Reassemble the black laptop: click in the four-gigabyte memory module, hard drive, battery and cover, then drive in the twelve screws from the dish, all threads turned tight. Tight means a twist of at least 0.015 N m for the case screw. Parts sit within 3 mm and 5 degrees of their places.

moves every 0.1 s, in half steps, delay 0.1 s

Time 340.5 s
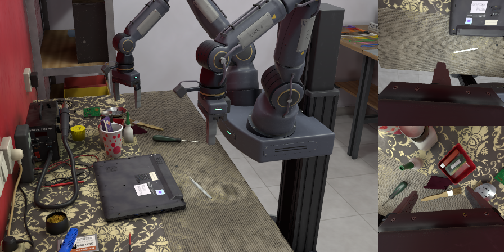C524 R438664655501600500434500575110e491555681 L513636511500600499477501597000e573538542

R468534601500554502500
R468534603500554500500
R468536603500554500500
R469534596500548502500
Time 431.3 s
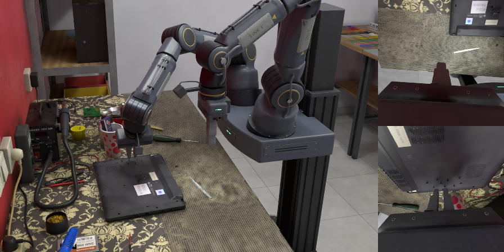C524 R452679579485587547405500470009e491589613 L513637510500600500477500597000e573538542

R531418566498522498500
R527424579496530499500
R517438590496536499500
R503454601494542499500
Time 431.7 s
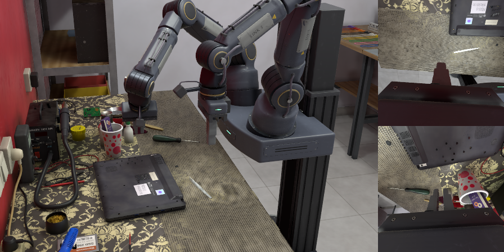C524 R457662596494588546401499488009e491567630 L513636510500600500477500597000e573538542

R491466607494548499500
R483482606494548499500e483472584
R477492605492548501500e483482582
R469502605492550501500
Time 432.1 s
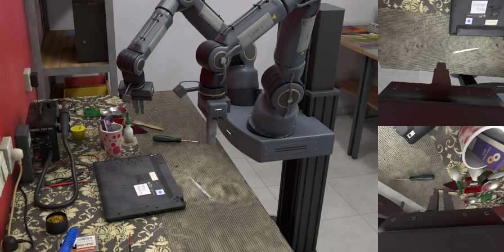C524 R455656618509591541403500523009e489559649 L513636510500600500477500597000e573537542

R464510601492550503500
R459518598494548503500
R457524596494548503500
R453528593495546505500
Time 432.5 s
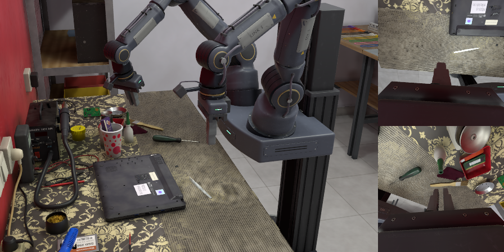C524 R447659640521593530418500557009e485560662 L513636511500600500477501597000e573538542

R452532589495546507500
R449536585495544507500
R447540584495544505500
R445544582497544507500
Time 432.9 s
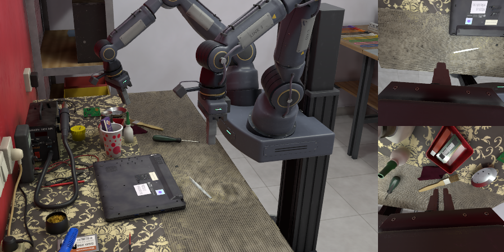C524 R436666659526595518442500581009e480567672 L513636511500600499477501597000e573538542

R444548578497542507500
R443552574497538507500
R447556570497532507500
R458550562499522504500
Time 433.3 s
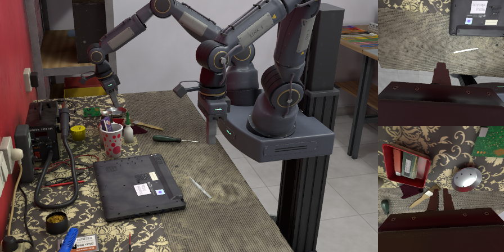C524 R423677675526596508469500595009e472579679 L513636511500600499477501597000e573538542

R473540555500512502500
R487520531
R498506511
hold
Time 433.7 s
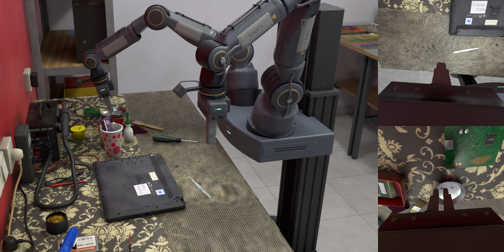C524 R418685685526597506477500597009e470587683 L513636511500600499477501597000e573538542

hold
hold
hold
R502498498
hold
